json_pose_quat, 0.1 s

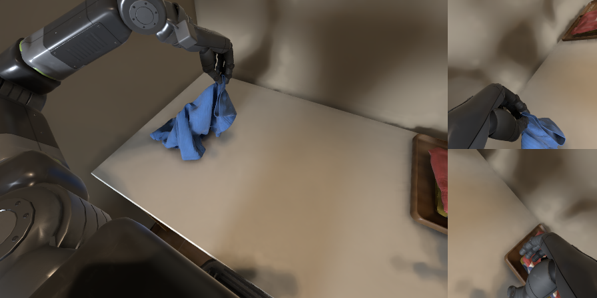R 414 -304 940, 0 0 -100, 94 34 0, 60, tips 15 9 124, 21 84 126, 4 85 125, -12 85 122, -28 87 109. L 451 280 1046, 10 -5 -99, -91 40 -12, 0, tips 15 -46 121, 22 -57 126, 4 -55 124, -13 -52 122, -28 -54 109. Base. Head 32 49. Camera 100 41 1321, 49 35 -80, 52 -85 -5
{"right": {"position": [0.414, -0.304, 0.940], "rotation": [0.001, 0.576, 0.817, 0.000], "gripper": 0.060, "thumb": [0.015, 0.009, 0.124], "index": [0.021, 0.084, 0.126], "middle": [0.004, 0.085, 0.125], "ring": [-0.012, 0.085, 0.122], "little": [-0.028, 0.087, 0.109]}, "left": {"position": [0.451, 0.280, 1.046], "rotation": [0.029, -0.543, 0.837, -0.051], "gripper": 0.000, "thumb": [0.015, -0.046, 0.121], "index": [0.022, -0.057, 0.126], "middle": [0.004, -0.055, 0.124], "ring": [-0.013, -0.052, 0.122], "little": [-0.028, -0.054, 0.109]}, "base": [0.000, 0.000, 0.000], "head": [0.550, 0.850]}

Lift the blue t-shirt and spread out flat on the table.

{"right": {"rotation": [0.000, 0.576, 0.817, 0.000], "ring": [-0.013, 0.085, 0.122]}, "left": {"position": [0.450, 0.271, 1.073], "rotation": [0.038, -0.543, 0.837, -0.060], "thumb": [0.017, -0.062, 0.113], "index": [0.020, -0.042, 0.120], "middle": [0.004, -0.051, 0.122]}, "head": [0.549, 0.849]}
